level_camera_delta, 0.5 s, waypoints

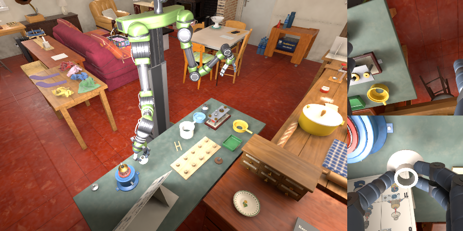R -219 926 666, 0 100 0, 65 0 76, 23, tips 0 -20 145, 12 19 146, -12 19 146. L 477 808 1498, 0 100 0, 92 0 40, 126, tips 0 75 145, 12 -74 147, -12 -74 147. Base. Camera 1875, -2 66 75, 100 3 0

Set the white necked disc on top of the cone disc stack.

R410386461500500500485t500504499i500497499m500496499 L500500500 B500500500
